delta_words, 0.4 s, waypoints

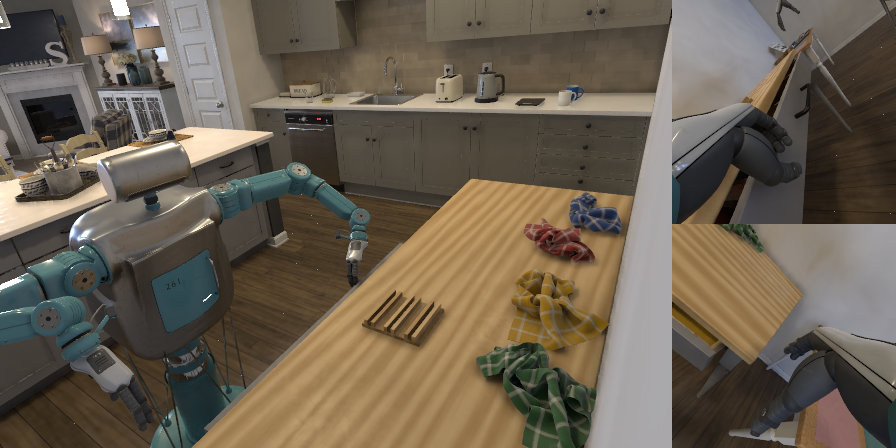R -474 633 598, 0 100 0, 82 0 -58, 96, tips 15 -12 123, 21 106 124, 4 106 125. L -24 810 1242, -4 96 -29, 15 29 95, 28, tips 15 -25 124, 21 -68 125, 4 -68 126. Base. Camera 1616, -5 43 90, 99 11 0

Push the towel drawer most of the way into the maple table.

R right 0 L right 11 near 7 tipaway 0 open 1t500500500i500500500m499498500 B500500500
